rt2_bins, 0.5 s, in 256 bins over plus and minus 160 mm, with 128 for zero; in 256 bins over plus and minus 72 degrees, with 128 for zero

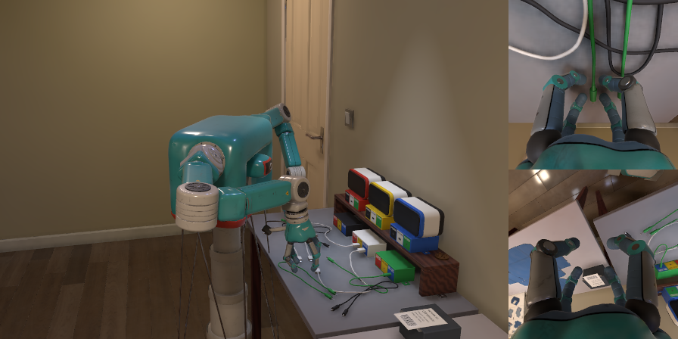R 348 -332 215, 16 2 -99, 62 78 12, 55, tips 0 -34 123, 34 0 123, 0 34 123, -34 0 123. L 140 478 15, -6 10 -99, -26 -96 -8, 29, tips 0 20 124, 22 0 123, 0 -23 123, -23 0 123. Base. Camera 570 -1513 816, -28 92 -27, 96 29 -1

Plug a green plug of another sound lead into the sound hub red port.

0 128 128 128 128 128 128 143 128 128 128 128 128 128 128 128 128 128 128 128 128 128 125 128 128 128 234 128 121 128 122 128 128 128 134 128 134 128 128 128 128 128
